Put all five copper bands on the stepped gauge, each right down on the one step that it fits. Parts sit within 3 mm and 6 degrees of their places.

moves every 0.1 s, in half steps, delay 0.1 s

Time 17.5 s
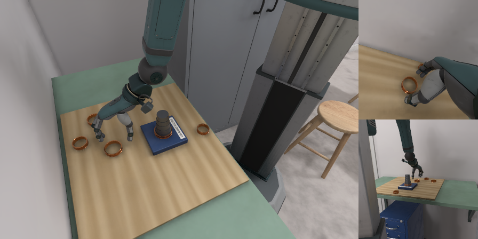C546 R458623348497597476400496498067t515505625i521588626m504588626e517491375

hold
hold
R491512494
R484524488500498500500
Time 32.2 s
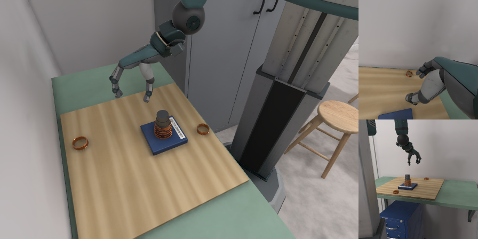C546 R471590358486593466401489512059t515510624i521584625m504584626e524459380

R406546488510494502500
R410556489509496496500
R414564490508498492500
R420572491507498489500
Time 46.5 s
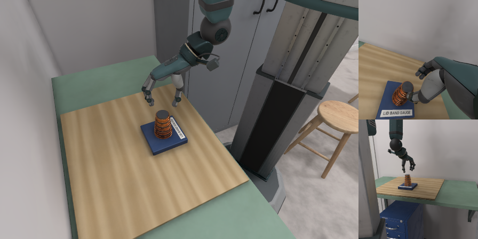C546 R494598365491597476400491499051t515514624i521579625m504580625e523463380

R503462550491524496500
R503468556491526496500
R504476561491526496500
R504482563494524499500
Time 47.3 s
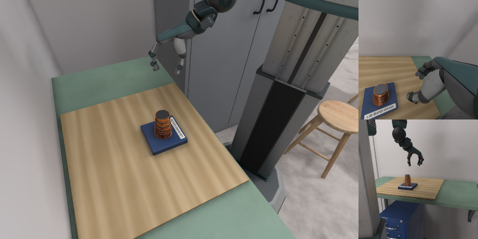C546 R495586386486594468406497533051t515514624i521579625m504580625e526451396

hold
hold
hold
hold
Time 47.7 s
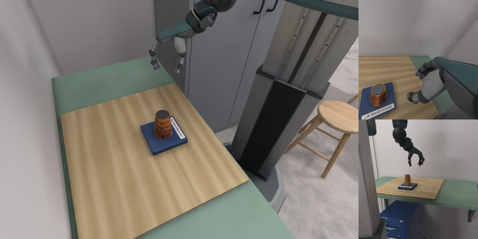C546 R495587387486594469406497534051t515514624i521579625m504580625e526451396

hold
hold
hold
hold
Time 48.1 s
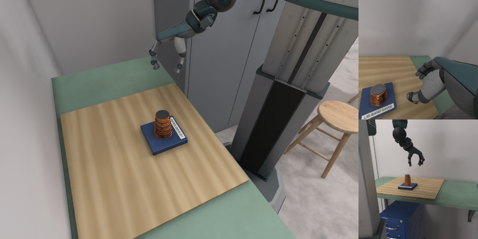C546 R495587387486594469406497533051t515514624i521579625m504580625e526451396

done
